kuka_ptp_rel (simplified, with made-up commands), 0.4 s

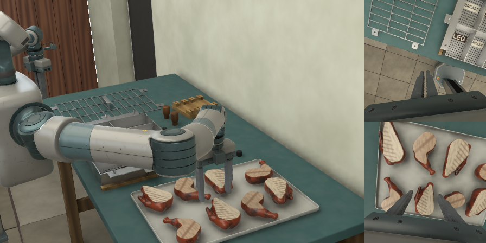R joints 106 67 -112 113 -88 81 -38, 522 -411 87, 0 -1 -100, 99 -12 0, 83. L joints 132 103 -104 135 -76 115 55, 292 512 198, 0 0 -100, 32 -95 0, 7. Torso joints 772. Base. Camera -249 -1512 929, 47 78 -40, 84 -54 -5

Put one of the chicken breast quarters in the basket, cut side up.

R: PTP_REL {A1 -0.70, A2 0.00, A3 -0.20, A4 -0.07, A5 -0.56, A6 -0.67, A7 0.01}
L: PTP_REL {A1 -0.01, A2 -0.06, A3 0.03, A4 0.07, A5 0.09, A6 -0.03, A7 0.14}
L: GRIP(8.4)
